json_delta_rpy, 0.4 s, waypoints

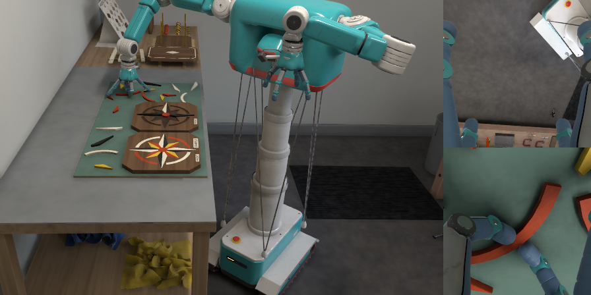R 292 -599 13, 1 -1 -100, 50 87 0, 9, tips 0 -11 112, 93 0 111, 0 11 112, -95 0 110. L 405 207 293, 0 0 -100, 0 -100 0, 126, tips 0 73 123, 73 0 123, 0 -73 123, -73 0 123. Base. Camera 1548 732 793, -73 -47 -50, -57 82 5

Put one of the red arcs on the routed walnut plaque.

{"right": {"position": {"x": 0.1, "y": 0.0, "z": -0.2}, "rotation": {"roll": 0.1, "pitch": 0.6, "yaw": -0.8}, "grip": 0.00, "thumb": {"thumb_x": 0.0, "thumb_y": 4.6, "thumb_z": -2.7}, "index": {"index_x": 0.5, "index_y": 0.0, "index_z": -1.0}, "middle": {"middle_x": 0.0, "middle_y": -6.3, "middle_z": -3.6}, "ring": {"ring_x": 1.6, "ring_y": 0.0, "ring_z": 0.9}}, "left": {"position": {"x": 0.7, "y": -0.1, "z": -0.4}}, "base": {"forward": 0.2, "left": 0.0, "turn_left": 0.0}}
